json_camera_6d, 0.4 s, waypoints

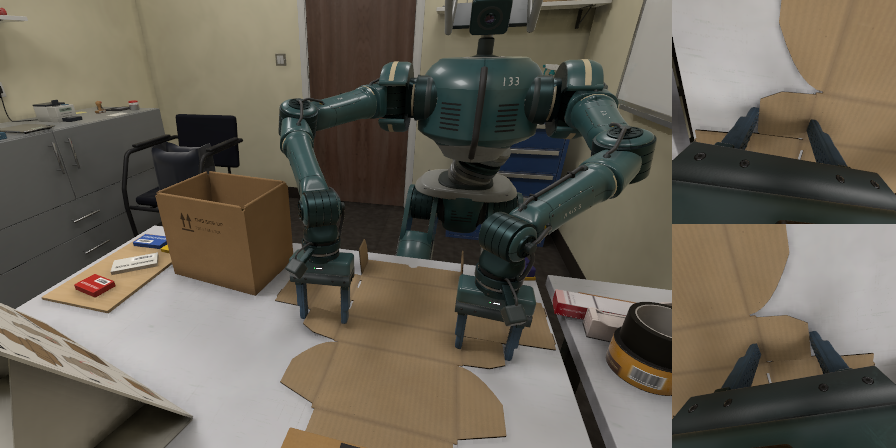R -23 170 702, 3 94 33, -97 -5 23, 69. L 252 207 628, 1 90 43, -94 -14 32, 68. Base. Camera 478, -2 -90 -43
{"right": {"position": [-0.023, 0.170, 0.702], "rotation": [-0.237, 0.324, -0.916, -0.971, -0.053, 0.232], "gripper": 0.069}, "left": {"position": [0.252, 0.207, 0.628], "rotation": [-0.348, 0.403, -0.847, -0.937, -0.142, 0.318], "gripper": 0.068}, "base": [0.000, 0.000, 0.000]}

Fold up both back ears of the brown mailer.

{"right": {"position": [-0.012, 0.145, 0.685], "rotation": [-0.319, 0.235, -0.918, -0.928, 0.121, 0.353], "gripper": 0.068}, "left": {"position": [0.249, 0.209, 0.630], "rotation": [-0.347, 0.403, -0.847, -0.938, -0.142, 0.317], "gripper": 0.068}, "base": [0.000, 0.000, 0.000]}
